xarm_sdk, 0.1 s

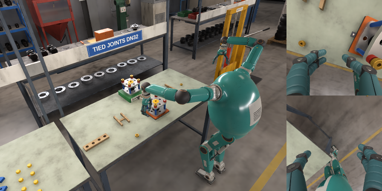R 367 -412 221, 0 0 -100, -66 -75 0, 121, tips 0 -70 145, 12 68 146, -12 68 147. L 355 591 135, 0 0 -100, 30 -95 0, 40, tips 0 29 145, 12 -28 146, -12 -28 147. Base. Camera -565 1326 1111, 65 -50 -57, -63 -77 -5
right.set_servo_cartesian([366.6, -411.8, 220.8, 179.7, 0.1, -41.2])
right.set_gripper_position(815)
right.move_thumb(0.0, -69.8, 145.1)
right.move_index(11.5, 68.5, 146.4)
right.move_middle(-11.5, 67.9, 146.5)
left.set_servo_cartesian([354.7, 591.2, 134.8, 179.9, -0.2, 17.3])
left.set_gripper_position(268)
left.move_thumb(0.0, 28.6, 145.1)
left.move_index(11.5, -28.2, 146.4)
left.move_middle(-11.5, -28.4, 146.8)
base.move(0.0, 0.0, 0.0)

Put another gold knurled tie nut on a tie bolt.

right.set_servo_cartesian([366.5, -411.9, 220.7, 179.7, 0.1, -41.2])
right.set_gripper_position(811)
right.move_thumb(0.0, -69.4, 145.2)
right.move_index(11.5, 67.7, 146.6)
right.move_middle(-11.5, 67.6, 146.6)
left.set_servo_cartesian([349.5, 615.9, 119.8, 180.0, -0.2, 40.3])
left.move_thumb(0.0, 28.7, 145.0)
left.move_index(11.5, -28.3, 146.4)
left.move_middle(-11.5, -28.5, 146.8)
base.move(0.1, 0.0, 0.0)
